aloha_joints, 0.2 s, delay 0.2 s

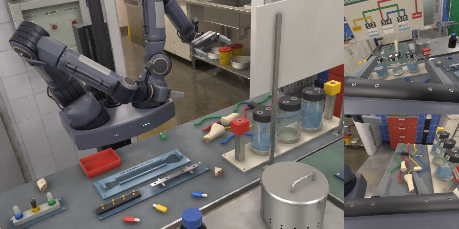R joints 3 36 30 112 51 40 58, 364 111 235, -16 91 -39, 98 20 6, 46. L joints 74 -15 -26 140 75 91 17, 238 398 307, 100 -4 -8, -6 -96 -28, 110. Torso joints 538. Base. Camera 1340 -429 741, -78 41 -47, 51 86 -9
[1.295, -0.261, -0.462, 2.445, 1.301, 1.596, 0.299, 1.00, 0.051, 0.628, 0.525, 1.960, 0.894, 0.691, 1.011, 0.42, 0.538, 0.000, 0.000, 0.000]

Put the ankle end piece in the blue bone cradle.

[1.295, -0.260, -0.462, 2.444, 1.300, 1.597, 0.299, 1.00, -0.314, 0.784, 0.416, 1.831, 0.827, 0.465, 1.231, 0.42, 0.538, 0.000, 0.000, 0.000]
